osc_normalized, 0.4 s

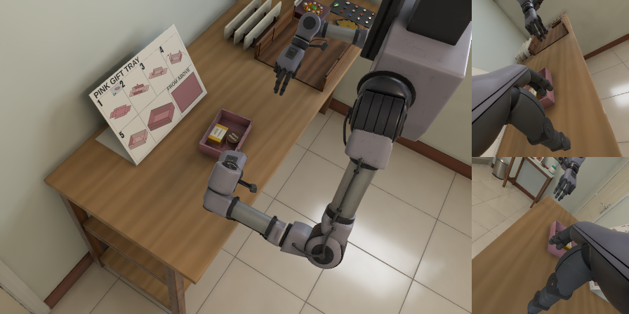R 329 -229 127, 3 14 -99, 17 98 15, 96, tips 15 -12 123, 26 106 124, 5 106 125, -11 40 66, -27 38 60. L 337 215 127, 2 -13 -99, -15 98 -13, 85, tips 15 4 124, 25 -96 126, 5 -97 126, -11 -40 66, -27 -38 60. Base. Camera 131 916 1292, 17 -54 -82, -92 -40 7

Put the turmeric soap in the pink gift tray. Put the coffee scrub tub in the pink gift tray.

[0.000, 0.000, 0.000, 0.000, 0.000, 0.000, -1.00, 0.000, 0.000, 0.000, 0.000, 0.000, 0.000, 0.000, 0.000, 0.000, 0.000, 0.000, 0.000, 0.000, 0.000, 0.000, -0.033, 0.070, 0.002, -0.005, -0.006, 0.012, -0.79, 0.000, 0.000, 0.000, 0.000, 0.000, 0.000, 0.000, 0.000, 0.000, 0.000, 0.000, 0.000, 0.000, 0.000, 0.000, 0.000, 0.000, 0.000]
